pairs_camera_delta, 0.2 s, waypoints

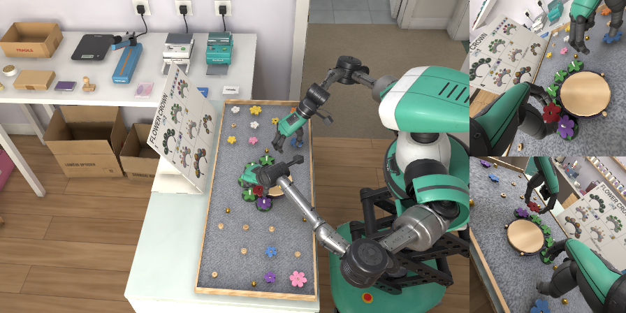R 194 -37 1476, 4 64 76, -92 33 -23, 52, tips 15 13 124, 23 80 125, 7 81 125, -10 40 66, -21 39 59. L 81 104 1367, 6 65 76, 55 61 -57, 39, tips 15 -20 124, 24 -73 125, 6 -74 125, -10 -43 56, -22 -42 51. Base. Camera 1190, -5 -65 -76

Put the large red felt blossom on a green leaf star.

R: position x=+21 y=-31 z=+28 rotation rx=-0.8 ry=-3.8 rz=-5.2 grip=+1 thumb thumb_x=+0 thumb_y=+0 thumb_z=+0 index index_x=+0 index_y=+0 index_z=+0 middle middle_x=+0 middle_y=-1 middle_z=+0 ring ring_x=+0 ring_y=+0 ring_z=+0 little little_x=+1 little_y=+0 little_z=+0 | L: position x=-24 y=-30 z=+30 rotation rx=+0.2 ry=+2.5 rz=+3.7 grip=-15 thumb thumb_x=+1 thumb_y=-14 thumb_z=-2 index index_x=-1 index_y=+7 index_z=-1 middle middle_x=-1 middle_y=+7 middle_z=-1 ring ring_x=+0 ring_y=+0 ring_z=+0 little little_x=+0 little_y=+0 little_z=+0 | base forward=+0 left=+0 turn_left=+0.0
